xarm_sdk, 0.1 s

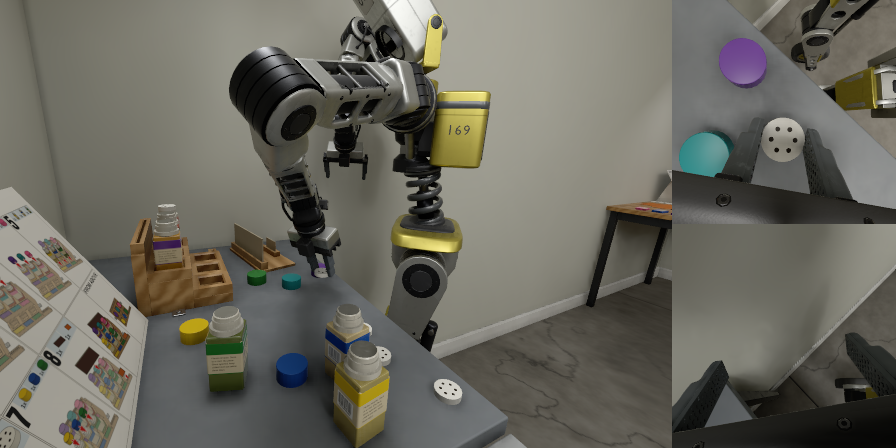R 254 -164 252, 12 -64 -76, -98 -19 0, 110. L 207 177 53, -10 -40 -91, -97 26 0, 37. Base. Camera -21 835 344, 28 -93 -25, -95 -30 4
right.set_servo_cartesian([254.2, -164.2, 252.3, 179.8, -40.5, -78.7])
right.set_gripper_position(850)
left.set_servo_cartesian([207.4, 177.2, 52.7, -179.9, -24.2, -105.1])
left.set_gripper_position(288)
base.move(0.0, 0.0, 0.0)

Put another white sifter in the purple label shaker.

right.set_servo_cartesian([254.2, -164.0, 252.3, 179.8, -40.5, -78.7])
left.set_servo_cartesian([238.1, 197.7, 85.3, -180.0, -24.3, -105.1])
left.set_gripper_position(210)
